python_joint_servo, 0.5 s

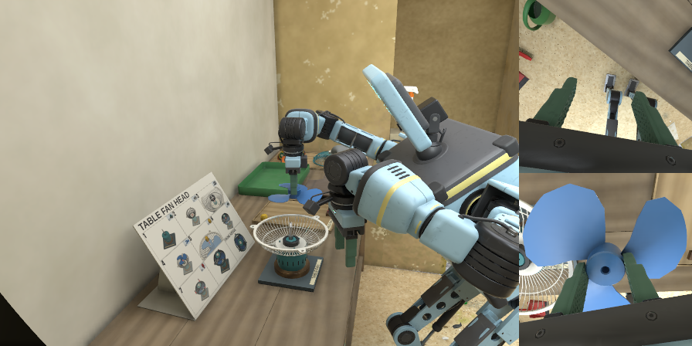R joints 148 37 -94 98 111 -99 75, 501 -178 216, 0 -1 -100, -23 -97 1, 42. L joints 143 50 -85 107 -70 107 -120, 465 251 222, -1 0 -100, 0 -100 0, 66. Torso joints 336. Base. Camera 710 975 692, -8 -94 -33, -99 10 -6
right.servo_j([2.574, 0.650, -1.643, 1.714, 1.945, -1.721, 1.314])
right.gripper.move(0.042)
left.servo_j([2.492, 0.878, -1.477, 1.863, -1.224, 1.861, -2.096])
left.gripper.move(0.066)
torso.move(0.336)
base.move(0.000, 0.000, 0.000)

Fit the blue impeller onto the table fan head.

right.servo_j([2.552, 0.291, -1.629, 1.400, 1.952, -1.706, 1.342])
right.gripper.move(0.032)
